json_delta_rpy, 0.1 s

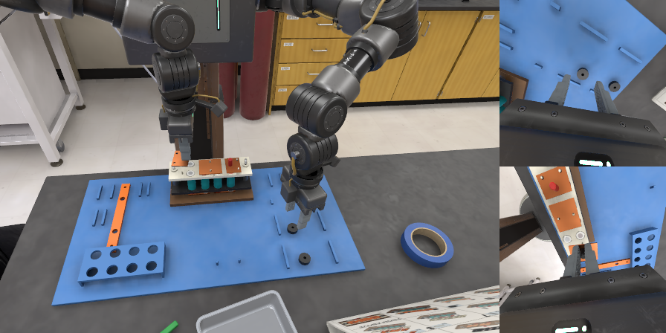R 428 -28 165, 1 0 -100, 100 -5 1, 10. L 569 218 72, 0 0 -100, 97 25 0, 46. Base. Camera 1005 12 662, -71 14 -69, 15 99 5

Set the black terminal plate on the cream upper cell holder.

{"right": {"position": {"x": -3.7, "y": 2.3, "z": -10.1}, "rotation": {"roll": 0.1, "pitch": 0.0, "yaw": 1.5}, "grip": 0.00}}
